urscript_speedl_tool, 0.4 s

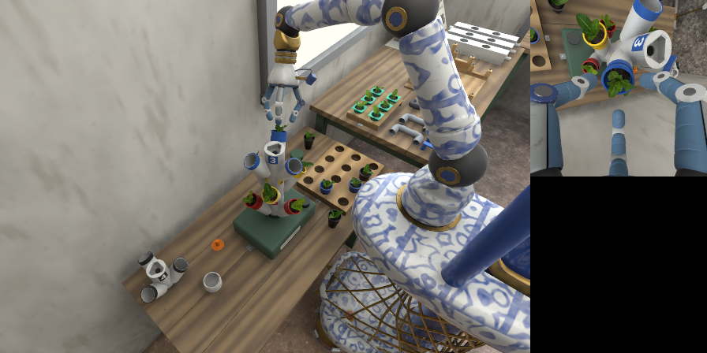R 28 563 693, -10 86 -50, -93 -25 -26, 57, tips 0 -37 146, 32 18 146, -32 18 146. Base. Camera 980, -2 77 64, 100 3 0

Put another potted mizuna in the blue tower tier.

speedl(in_tool([-0.043, -0.152, -0.057, 0.07, -0.13, -0.17]), a=5)
rq_move(136)
set_thumb([0.000, -0.006, 0.000])
set_index([0.002, 0.002, 0.000])
set_middle([-0.005, 0.003, 0.000])
set_base([0.000, 0.000, 0.000])
